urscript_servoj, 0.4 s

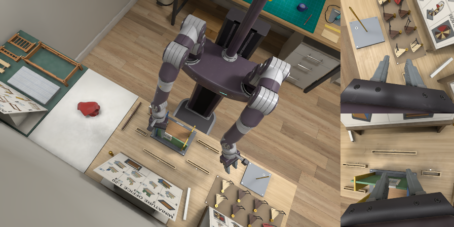R joints -1 25 52 86 -78 -12 -111, 478 -132 194, 33 22 -92, 23 -96 -15, 43. L joints 0 26 48 92 86 -30 153, 449 300 214, 25 49 -83, 89 -46 -1, 39. Torso joints 879. Base. Camera 785 0 1329, -37 -11 -92, -49 87 9
servoj([-0.0252, 0.4282, 0.9155, 1.4943, -1.3562, -0.2152, -1.9341]) # right
rq_move(138) # right
servoj([0.0036, 0.4550, 0.8375, 1.6002, 1.4983, -0.5177, 2.6695]) # left
rq_move(149) # left
set_torso([0.879])
set_base([0.000, 0.000, 0.0000])

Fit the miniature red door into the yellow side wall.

servoj([-0.0940, 0.2768, 1.1032, 1.4090, -1.0875, -0.0288, -1.7840]) # right
servoj([0.0036, 0.4540, 0.8383, 1.6005, 1.4971, -0.5174, 2.6706]) # left
set_base([0.000, 0.000, -0.0001])
